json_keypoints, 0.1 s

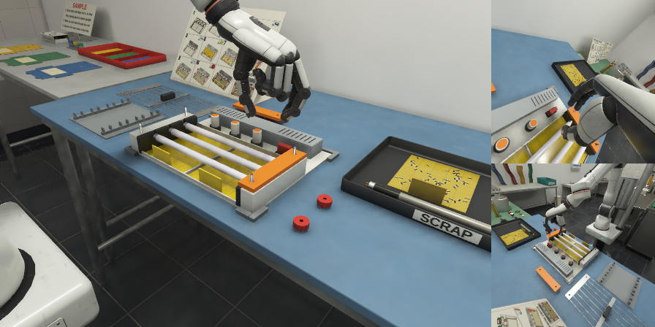R 600 -92 131, 1 -4 -100, 46 -89 4, 51, tips 21 30 176, 34 103 178, 9 103 178, -14 57 92, -31 56 82. Base. Camera 77 -471 380, 66 55 -50, 65 -76 1
{"arm": {"points": [599.0, -86.9, 251.4, 583.8, -59.9, 130.1, 616.3, -123.2, 132.9], "thumb": [21.4, 30.3, 176.4], "index": [33.7, 102.7, 178.3], "middle": [8.7, 102.9, 177.7], "ring": [-13.9, 57.3, 92.0], "little": [-30.9, 56.1, 82.3]}, "base": [0.0, 0.0, 0.000]}

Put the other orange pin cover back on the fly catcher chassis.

{"arm": {"points": [646.0, -48.7, 250.3, 624.8, -25.0, 129.2, 672.5, -78.0, 131.5], "thumb": [21.5, 30.0, 176.4], "index": [33.7, 103.2, 178.3], "middle": [8.7, 103.4, 177.6], "ring": [-13.9, 57.3, 93.2], "little": [-29.9, 56.1, 84.1]}, "base": [-0.1, -0.1, 0.000]}
